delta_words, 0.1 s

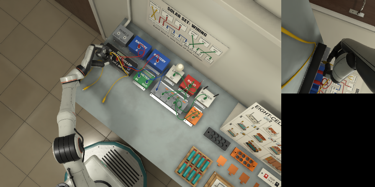R -151 1340 449, 92 33 21, -22 -4 98, 0, tips 25 53 154, 26 77 157, 10 64 89, -14 61 80, -31 59 72. Base. Camera 1404, 1 99 16, 100 -1 0

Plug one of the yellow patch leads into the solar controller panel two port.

R down 2 tipaway 0t501509496i502490495m500500500r500500500l501500500 B500500500
